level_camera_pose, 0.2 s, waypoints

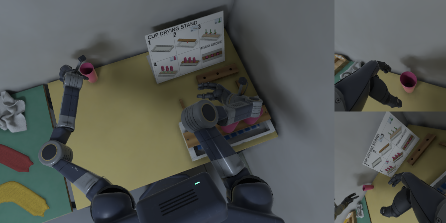R 142 1070 439, -98 17 4, 15 63 76, 68, tips 15 5 125, 24 88 126, 6 88 125, -10 40 66, -21 39 60. L -444 1167 572, 17 94 31, 88 -1 -48, 88, tips 15 5 125, 24 -98 125, 6 -98 125, -10 -40 66, -21 -39 59. Base. Camera 2173, 0 95 31, 100 0 0
R536768360402517504515563576068t500500500i500500500m500500500r500500500l500500500 L389792393517594531588499452088t500500500i500500500m500500500r500500500l500500500 B500500500

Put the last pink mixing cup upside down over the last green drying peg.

R535768360402517505515563576069i500501500 Lr500500499 B499544461
